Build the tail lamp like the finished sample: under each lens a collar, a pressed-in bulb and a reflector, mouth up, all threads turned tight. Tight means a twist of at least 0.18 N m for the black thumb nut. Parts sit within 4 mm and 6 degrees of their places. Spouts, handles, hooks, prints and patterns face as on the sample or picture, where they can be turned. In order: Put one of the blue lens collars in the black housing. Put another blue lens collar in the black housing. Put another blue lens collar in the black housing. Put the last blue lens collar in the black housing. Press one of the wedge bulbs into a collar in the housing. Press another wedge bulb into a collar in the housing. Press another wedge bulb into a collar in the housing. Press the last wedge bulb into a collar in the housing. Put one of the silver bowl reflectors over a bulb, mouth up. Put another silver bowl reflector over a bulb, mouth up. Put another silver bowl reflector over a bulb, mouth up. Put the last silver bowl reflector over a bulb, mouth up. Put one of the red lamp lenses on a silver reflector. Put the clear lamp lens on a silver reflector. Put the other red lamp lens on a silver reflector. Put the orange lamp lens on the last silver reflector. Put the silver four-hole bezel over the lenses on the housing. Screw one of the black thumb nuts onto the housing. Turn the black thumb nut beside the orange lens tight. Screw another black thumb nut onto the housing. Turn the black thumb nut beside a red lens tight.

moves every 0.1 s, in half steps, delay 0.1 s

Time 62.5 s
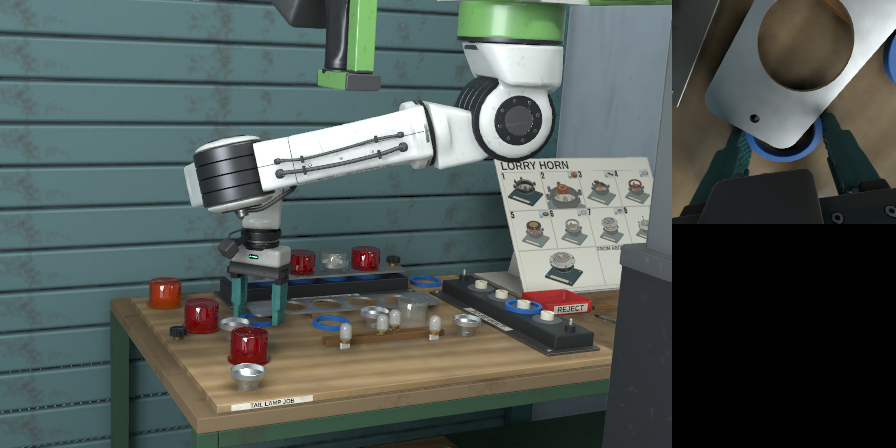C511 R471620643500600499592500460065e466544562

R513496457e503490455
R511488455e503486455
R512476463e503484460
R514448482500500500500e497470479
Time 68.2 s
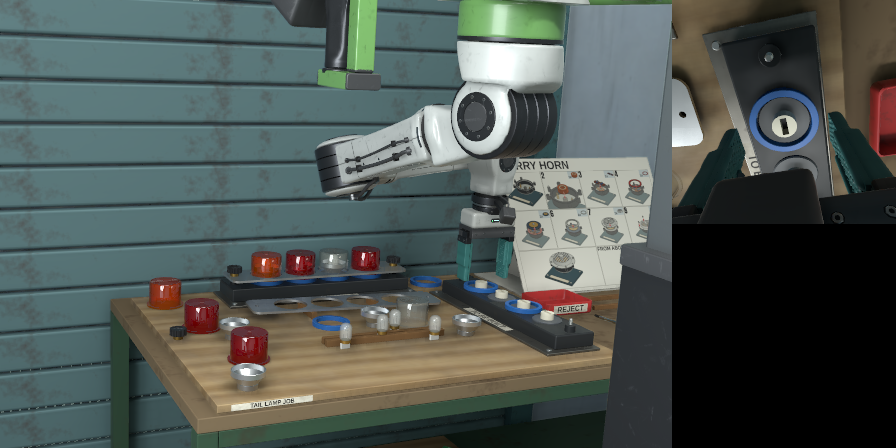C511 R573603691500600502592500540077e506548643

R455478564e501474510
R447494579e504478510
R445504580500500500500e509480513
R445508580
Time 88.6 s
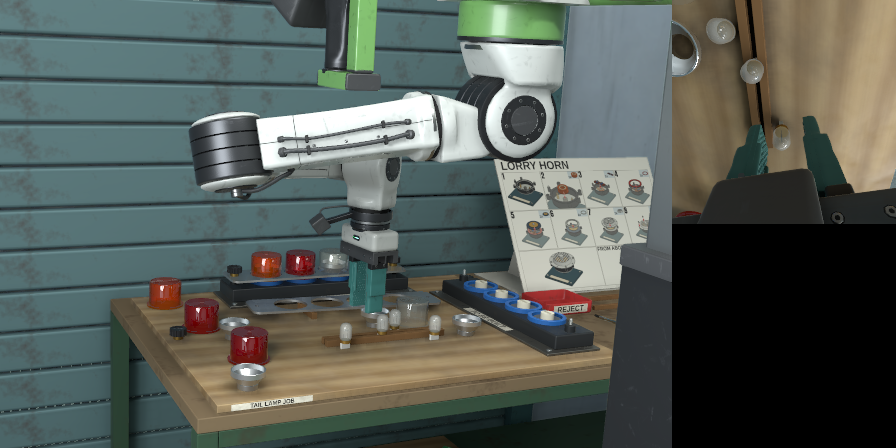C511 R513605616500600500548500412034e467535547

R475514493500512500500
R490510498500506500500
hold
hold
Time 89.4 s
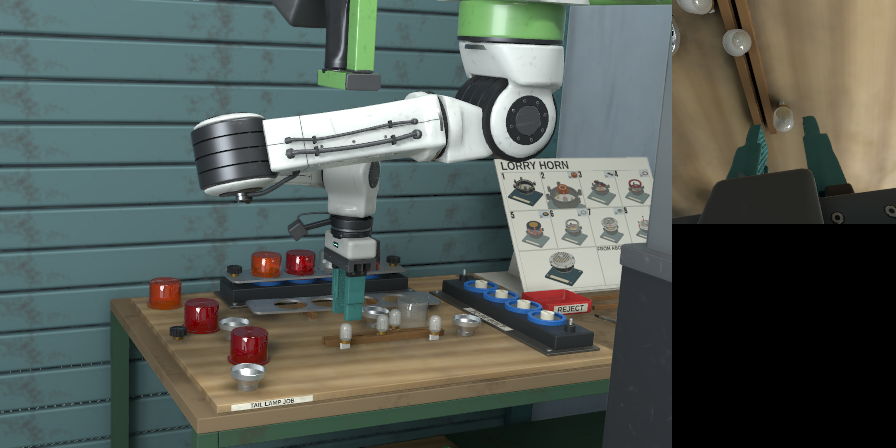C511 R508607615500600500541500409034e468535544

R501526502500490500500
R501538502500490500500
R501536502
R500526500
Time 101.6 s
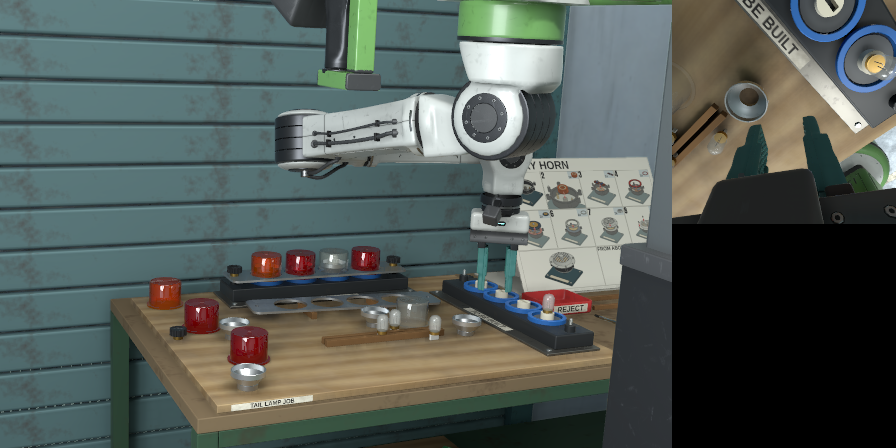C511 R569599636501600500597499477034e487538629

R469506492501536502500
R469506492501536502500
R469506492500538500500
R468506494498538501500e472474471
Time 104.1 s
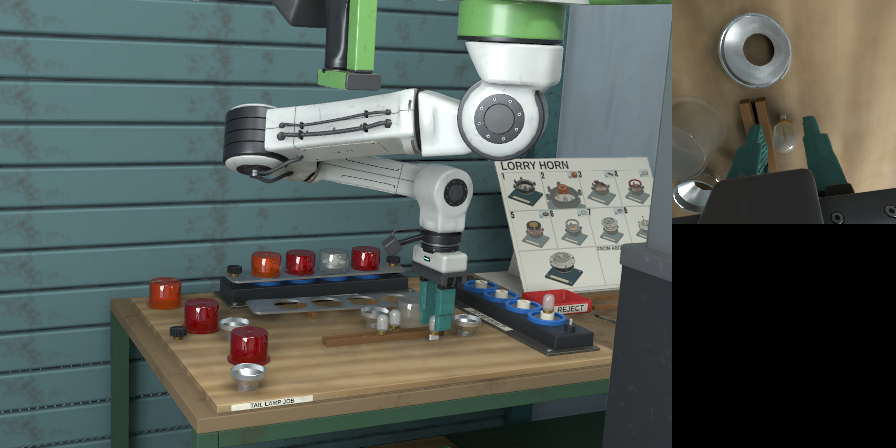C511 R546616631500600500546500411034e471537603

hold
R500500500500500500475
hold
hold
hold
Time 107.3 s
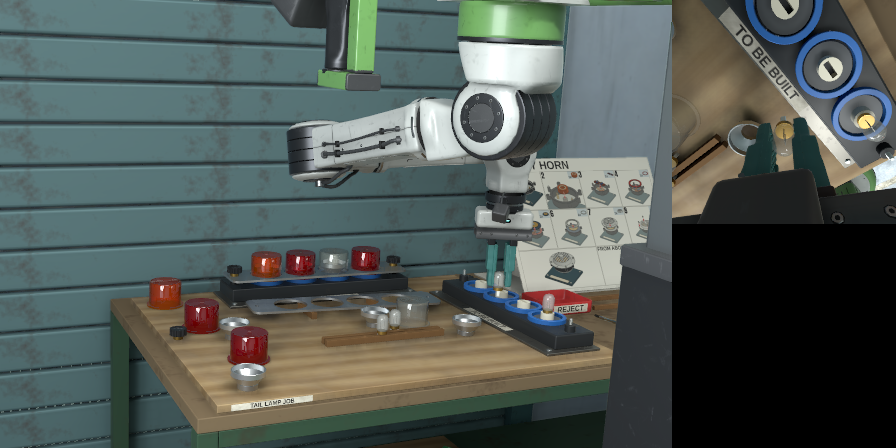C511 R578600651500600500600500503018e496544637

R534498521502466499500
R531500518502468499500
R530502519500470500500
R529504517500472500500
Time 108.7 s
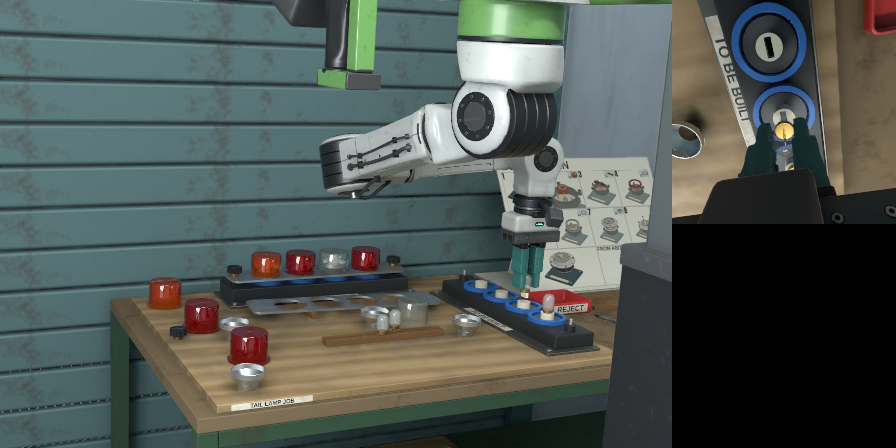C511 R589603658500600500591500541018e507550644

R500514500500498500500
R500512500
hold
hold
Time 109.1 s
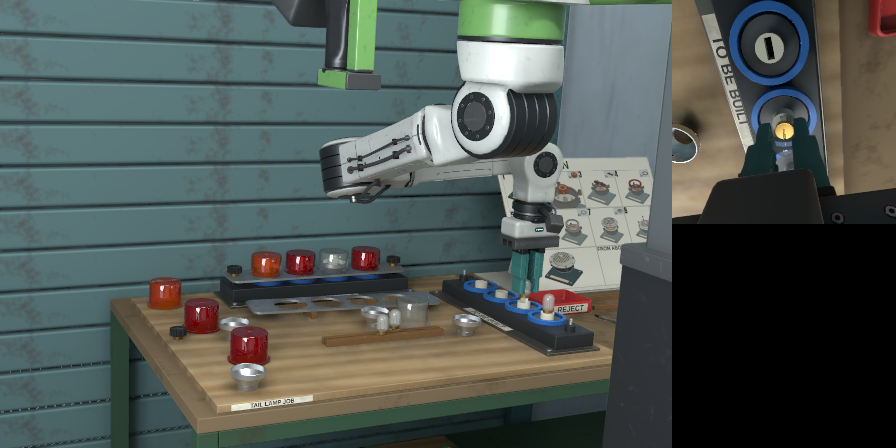C511 R589606658500600500591500542018e507551643

hold
R500504500
R500508500
R500512500
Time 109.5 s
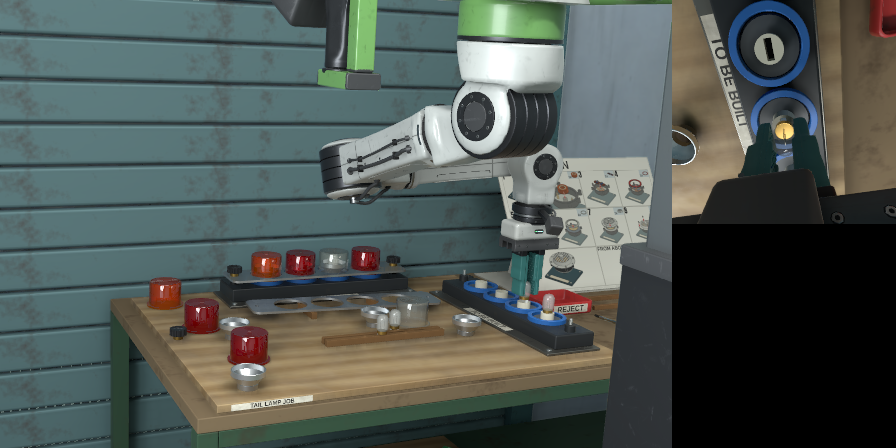C511 R589607658500600500591500542018e507552643

R500514500
R500518500
R500522500
R500528500
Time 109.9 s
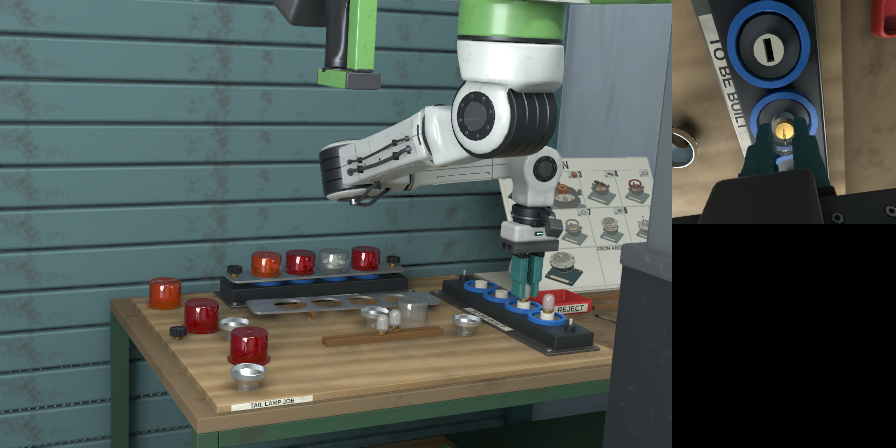C511 R589607658500600500591500542018e507552643

R500530500
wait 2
R500522500
R500514500
R500504500
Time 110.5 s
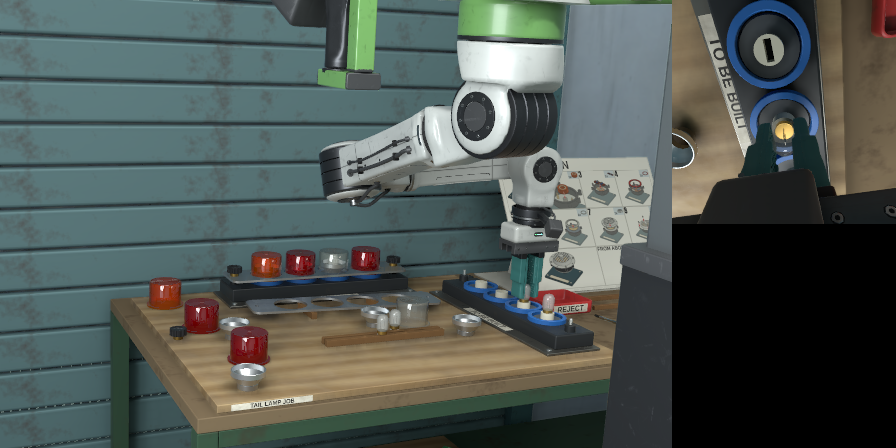C511 R589607658500600500591500542018e507552643

R500498500
R500496500
hold
hold
R500496500500500500513
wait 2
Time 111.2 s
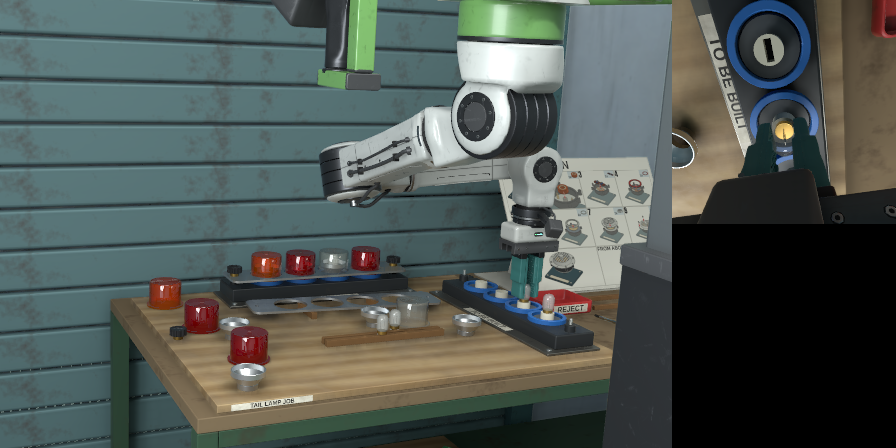C511 R589607658500600500591500542018e507553643

hold
hold
hold
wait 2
R500488500e500488506
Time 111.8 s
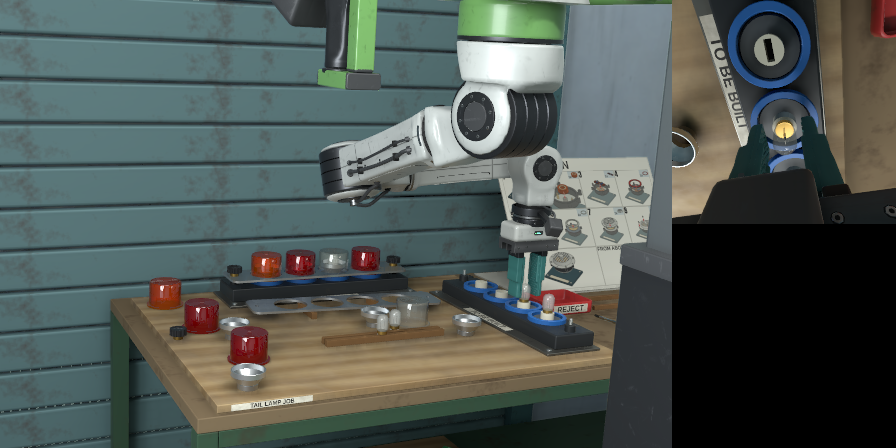C511 R589607658500600500591500542031e507552643

R499472498
R490452495
R475442487500500500494
R445460474
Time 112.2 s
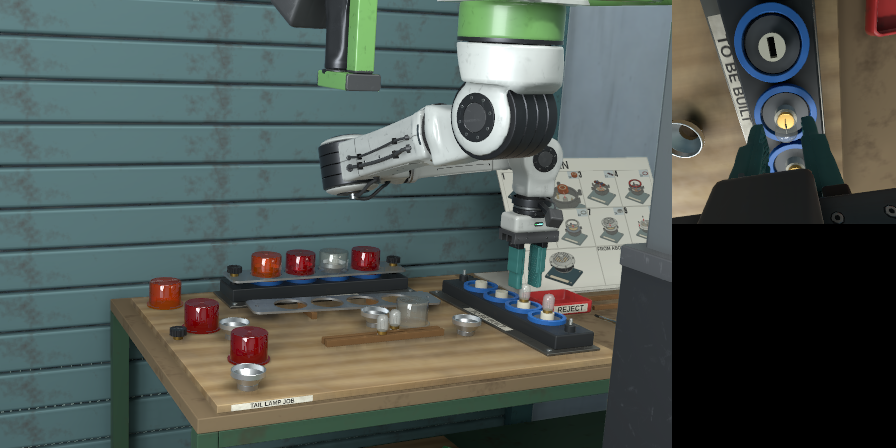C511 R587600657500600500591500542031e505547643

R417488461e423488440
R404506457e410494419
R402512456e414498408
R404514454e419500398
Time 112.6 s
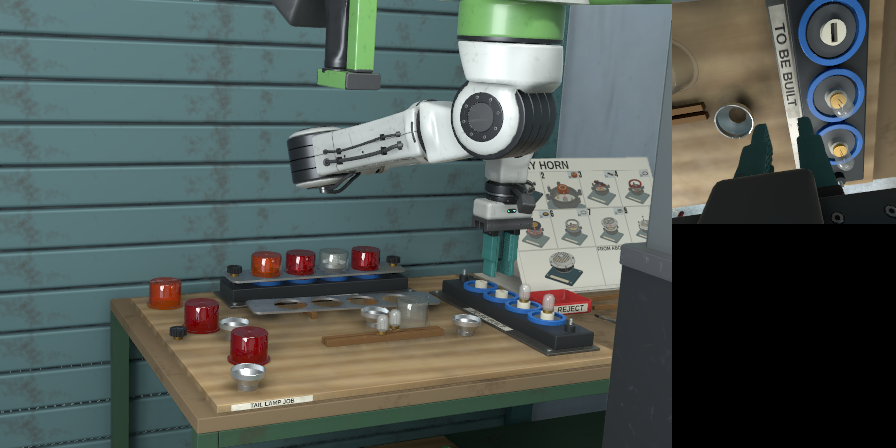C511 R570597649501600500591499542025e487546627

R404512454e425494390
R402514456498502501500e431490382
R402514456e438484376
R404514454
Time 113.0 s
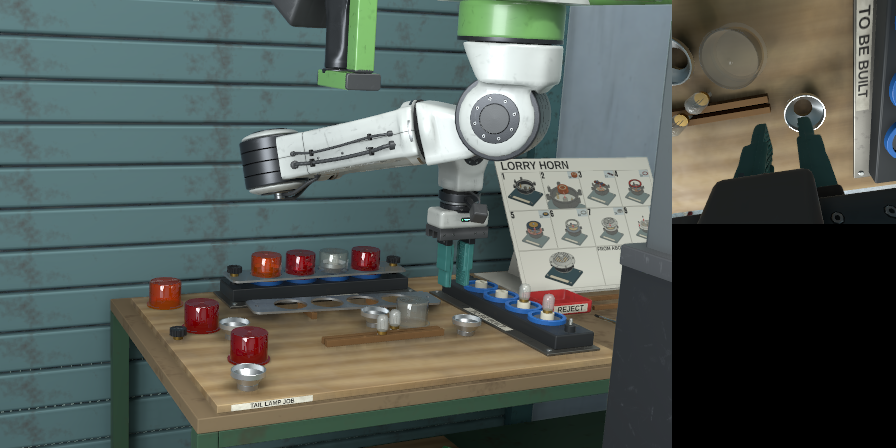C511 R549600640500600500591500541025e472544602

R405514456
R412518460
R424520465
R449520476
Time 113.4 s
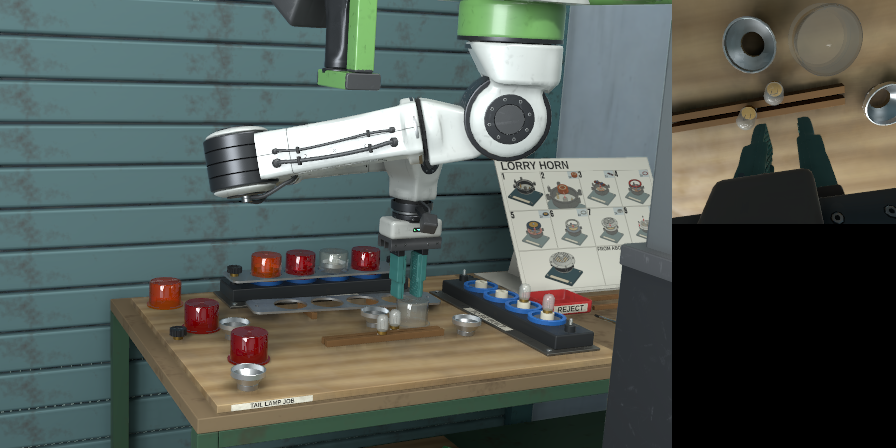C511 R528604630500600500591500541025e466541575

R472518487
R489510496
hold
hold
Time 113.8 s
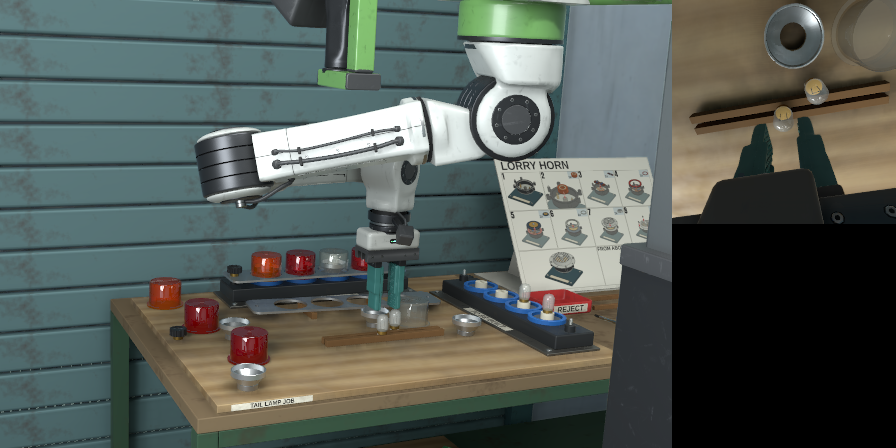C511 R524607628500600500591500541025e466541570

hold
R500508500
R500518500
R501528502e501510502
R501536502
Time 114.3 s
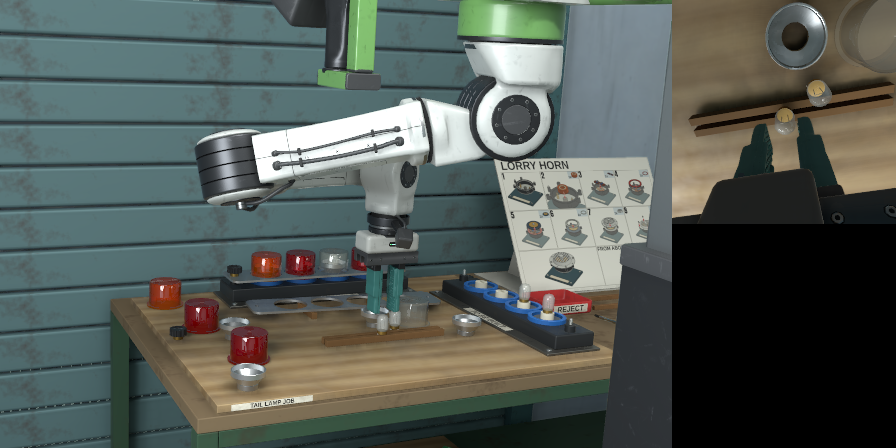C511 R524610628500600500591500541025e466543570

R502532499
R500520500
R500508500
hold
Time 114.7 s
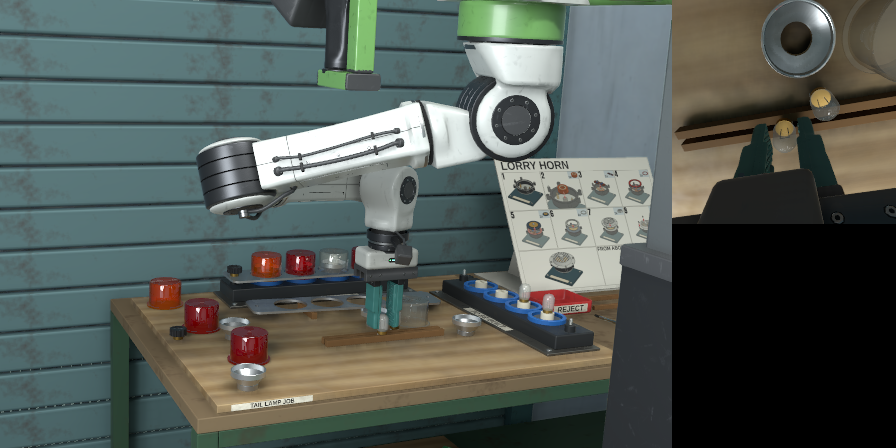C511 R524615628500600500591500541025e467546570

R500500500
R500500500500500500484
hold
hold
hold
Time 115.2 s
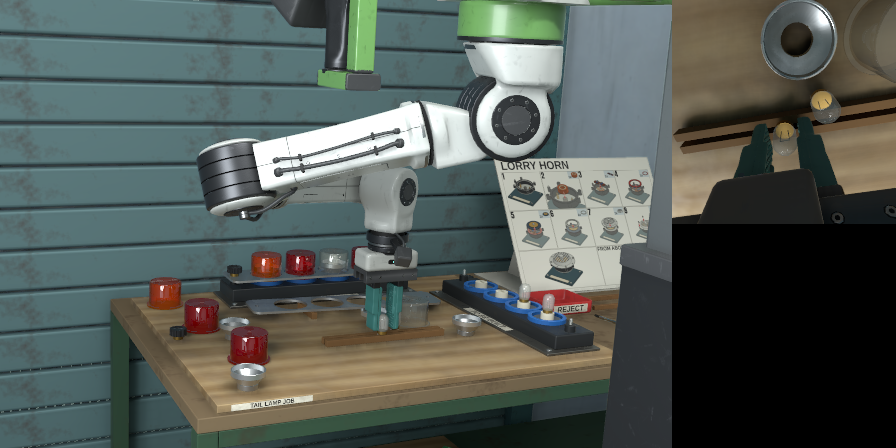C511 R524616628500600500591500541019e467546570

hold
hold
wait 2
R500488500
R500472500
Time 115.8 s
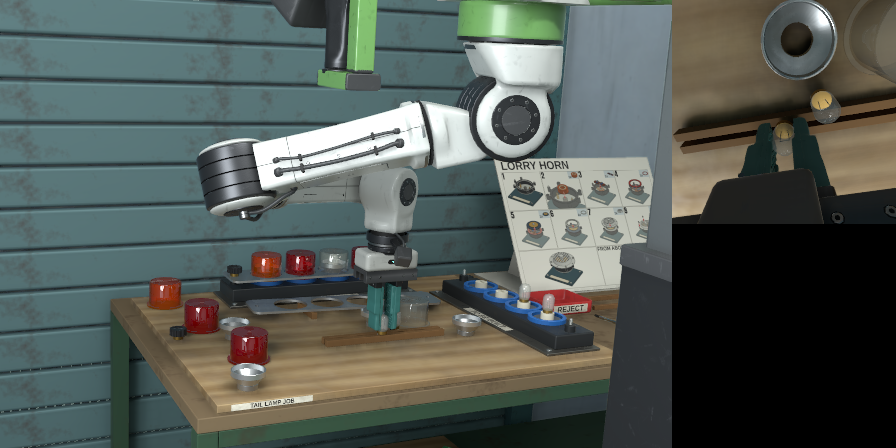C511 R524615628500600500591500541018e467545570

R500446500
R504428502500502500500
R519434513500514500500
R532452525500526500500e497468564
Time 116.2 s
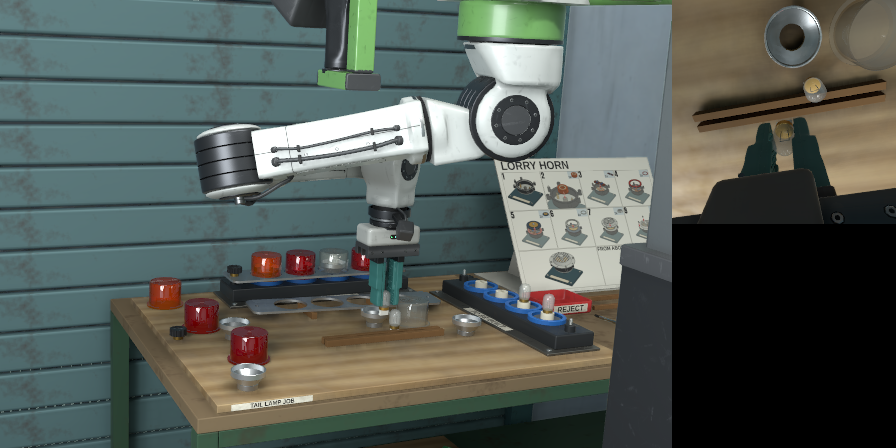C511 R525602629500600500593500537018e465539573

R543472534500534500500
R546488537500536500500
R546498537500536500500
R547500536502536499500
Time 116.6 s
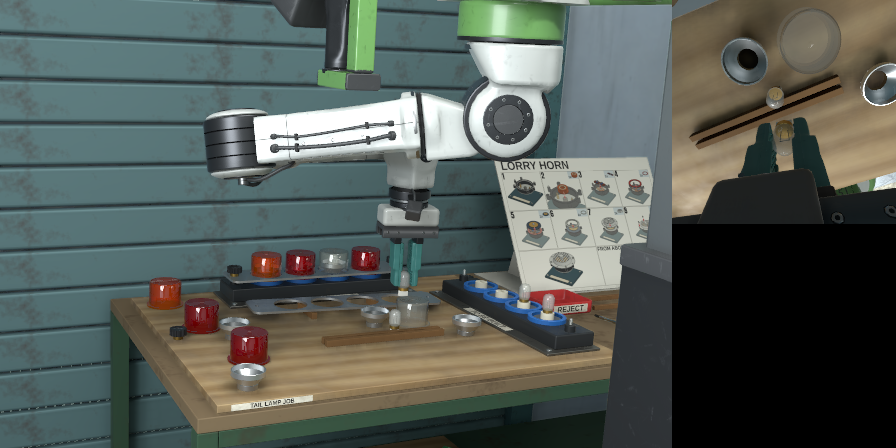C511 R536598638500600500600500509018e467536590

R547500536502536499500
R546500537500536500500
R546500537500536500500
R547500536500536500500e527492570
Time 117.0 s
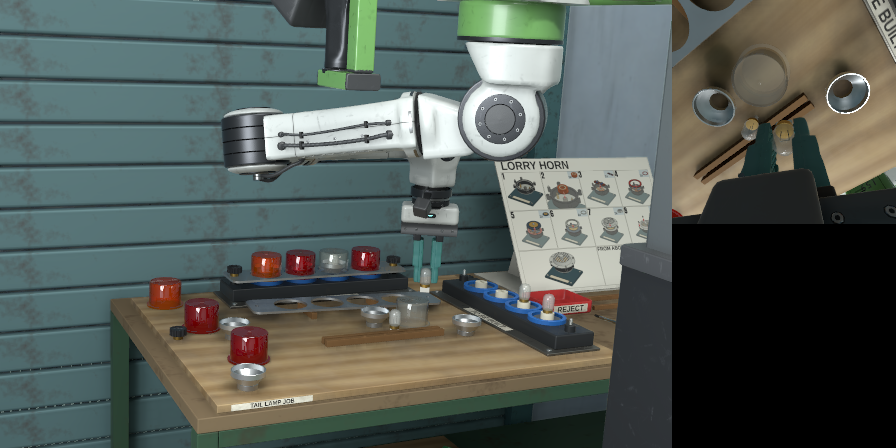C511 R545598645500600500599500485018e472537606

R547500536502536499500
R547500536502536499500
R546500537500536500500
R547502536500536500500
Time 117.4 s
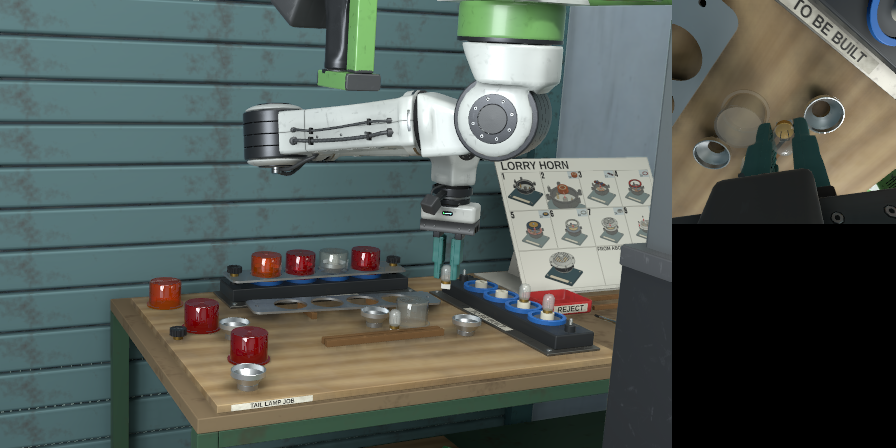C511 R555599653500600500591500459018e479536620

R547502536500536500500
R546500537502536499500
R546500537502534499500
R546500537501534502500e541490549
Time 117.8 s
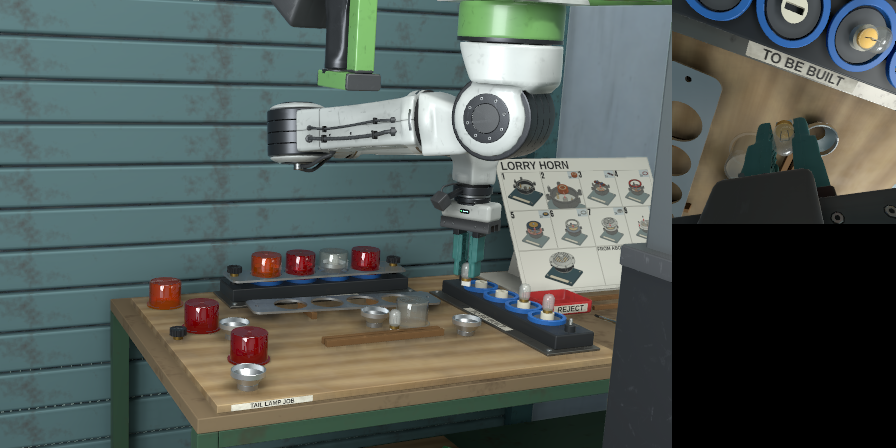C511 R565599660501600500577499437018e487536631

R547500536501536502500e542488548
R546500534500536500500e544492544
R542502532500534500500
R541502531502532499500
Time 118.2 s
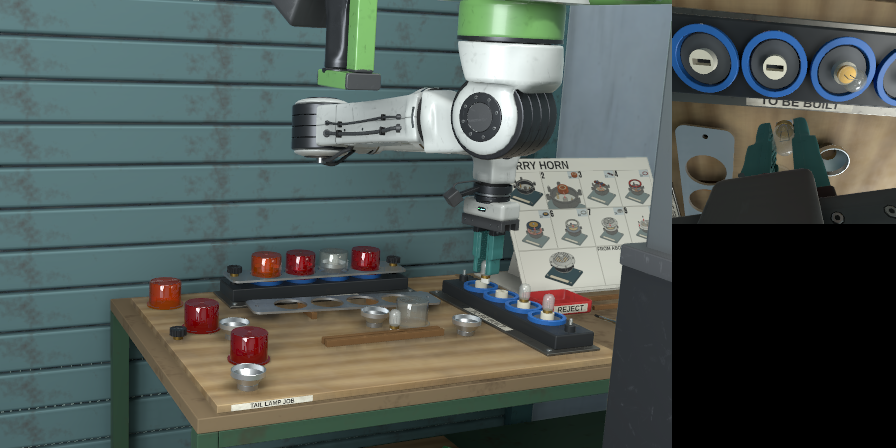C511 R574599668500600500558500419018e497534641

R536506529502528499500
R534510526500524500500
R523514517500518500500
R514516509500510500500
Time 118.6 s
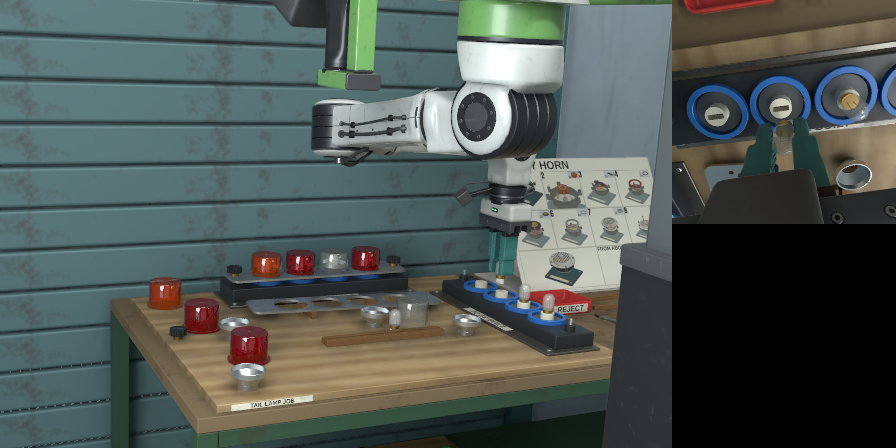C511 R581601673500600500542500409018e504535646

R504510505500504500500
hold
hold
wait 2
R500506500
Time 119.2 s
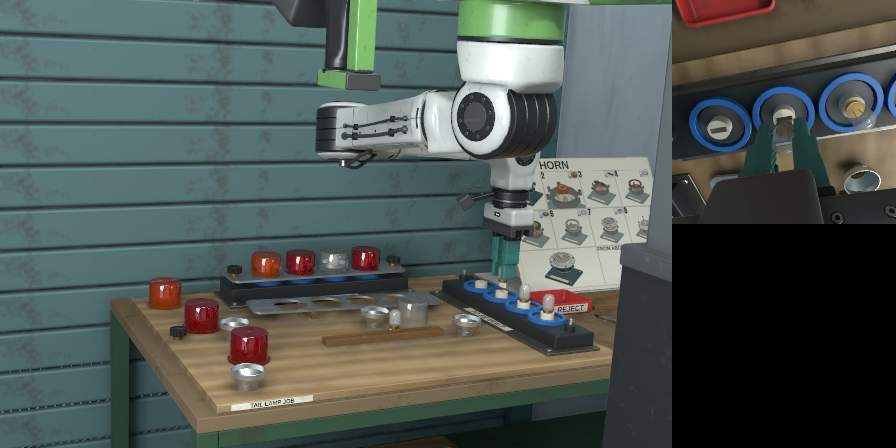C511 R582603674500600500541500409018e505536646

R500512500
R500514500
R500512500
hold
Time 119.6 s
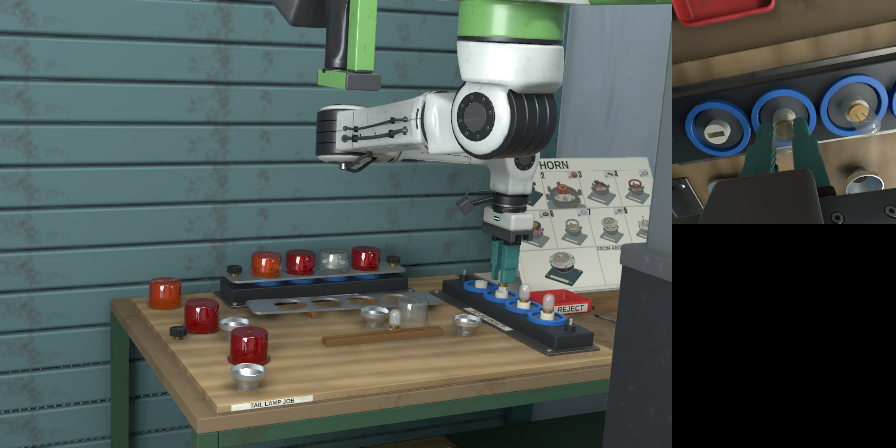C511 R582606674500600500541500409018e505538646

hold
hold
R500504500
R500510500
R500512500e500500500
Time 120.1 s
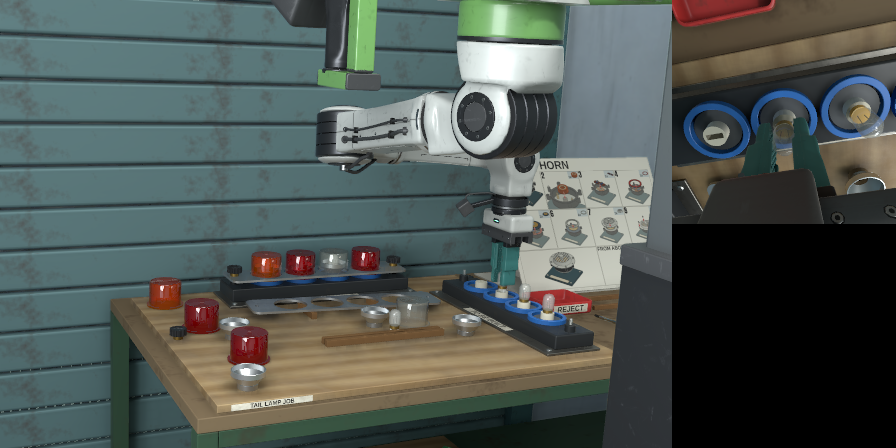C511 R582606674500600500541500409018e505538646

R500512500
R500518500
R500524500
R500528500
R500532500
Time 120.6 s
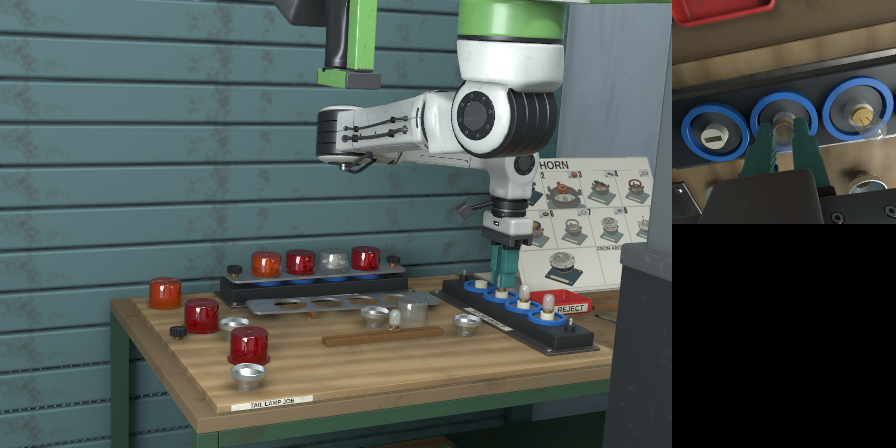C511 R582607674500600500541500409018e505538646

R500532500
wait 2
R500522500
R500514500
R500504500
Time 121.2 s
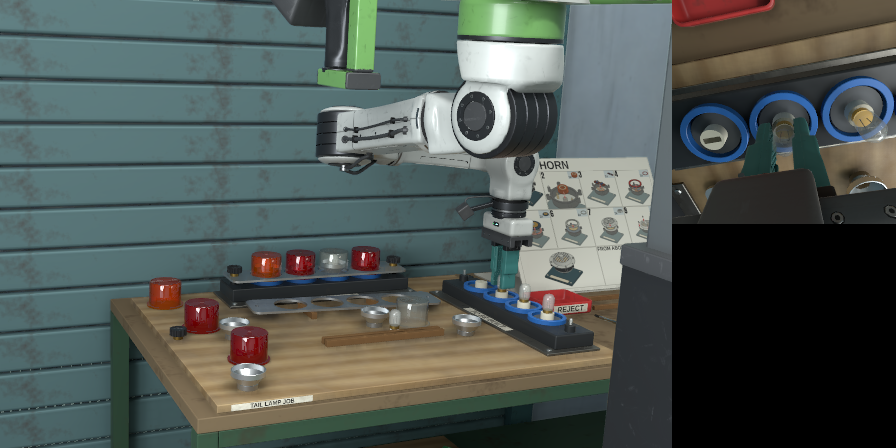C511 R582607674500600500541500409018e505538646

R500498500
R500496500
hold
hold
R500496500500500500513
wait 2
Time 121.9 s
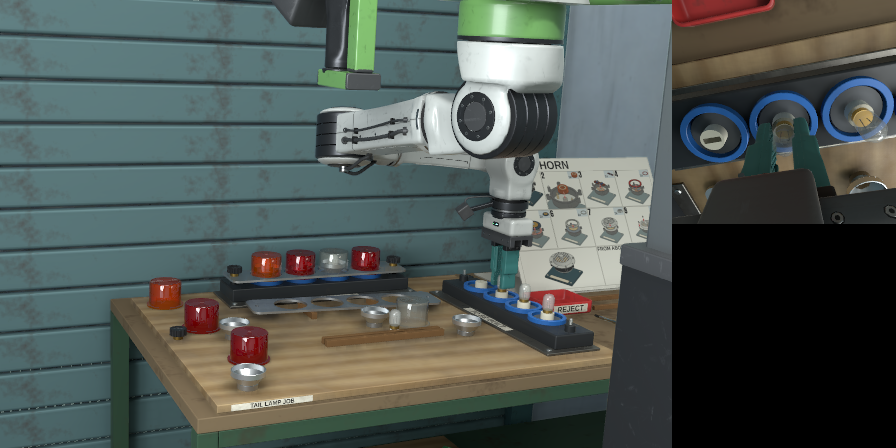C511 R582607674500600500541500409018e505538646

hold
R500496500
hold
hold
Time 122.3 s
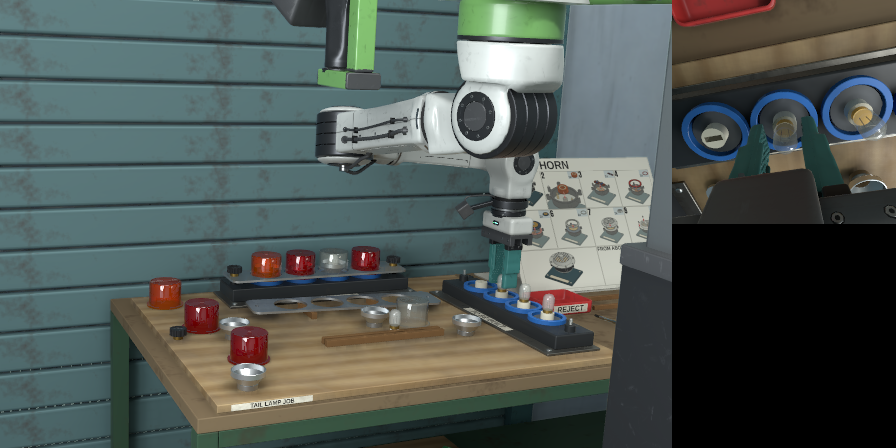C511 R582607674500600500541500409031e505538646

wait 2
R500486500
R499470498500500500494
R488452489e486468496
R472444480500496500500
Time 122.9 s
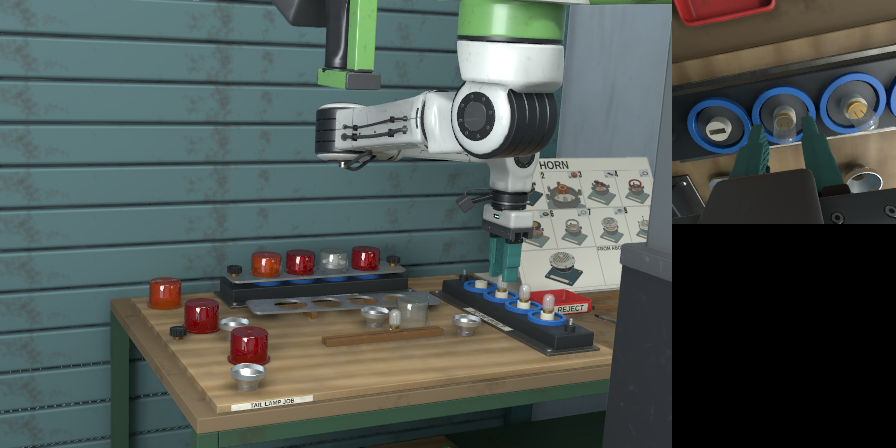C511 R580599672500600500541500409031e503535645

R444462461500492500500
R421492444500488500500
R411510435500486500500e420500421
R411514435498486501500e422500414
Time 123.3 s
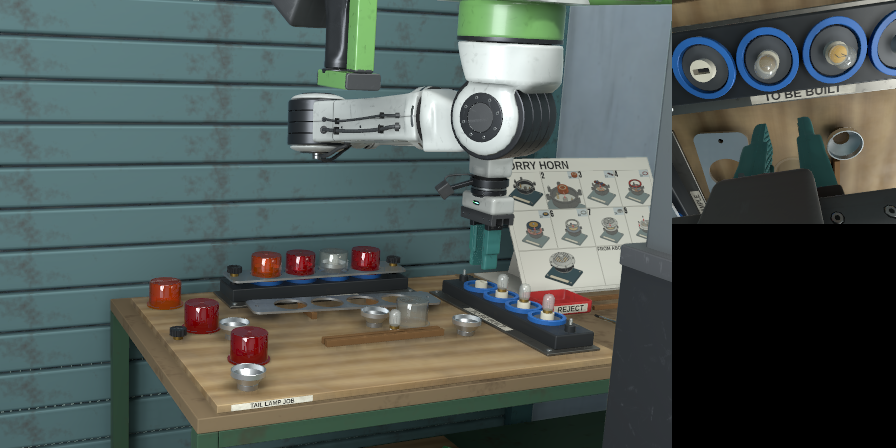C511 R563598661500600501549500413025e489532633

R409516436498488501500e424500404
R409518436500488500500e427500393
R409516436500486500500
R412516436498486501500
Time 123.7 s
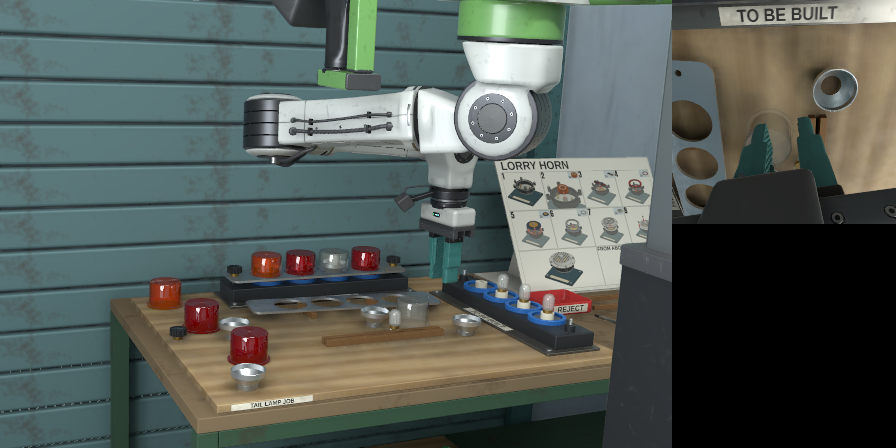C511 R546601649500600501556500417025e473532611

R417520439498488501500
R427522447500490500500e469512389
R450522464500492500500e482518420
R473518481
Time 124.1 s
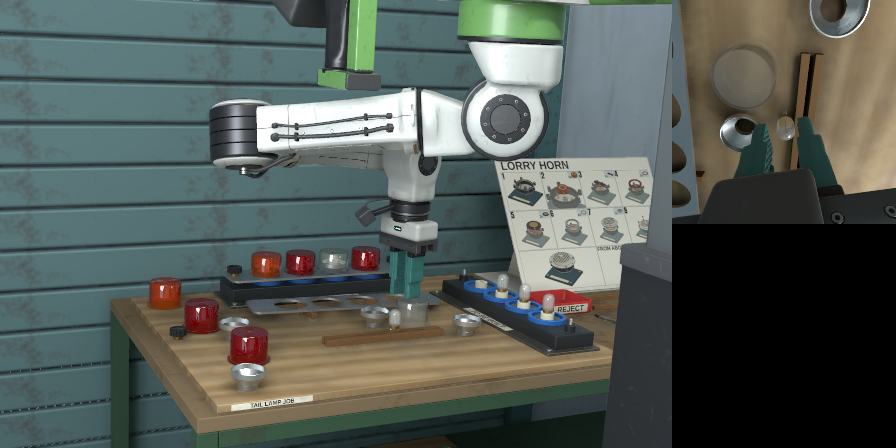C511 R531605638500600501563500422025e466534588

R491512492
hold
hold
hold
R500504500500504500500
